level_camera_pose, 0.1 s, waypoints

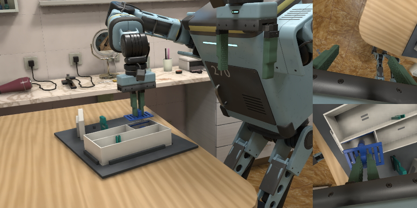R -71 310 1017, 0 100 0, -90 0 -44, 10. L 165 119 651, 0 100 0, -51 0 86, 110. Base. Camera 1252, -1 27 96, 100 4 0
R482578504500600500410500456010 L541530413500600500449500586110 B500500500

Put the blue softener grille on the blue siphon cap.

R485579501500600500416500445000
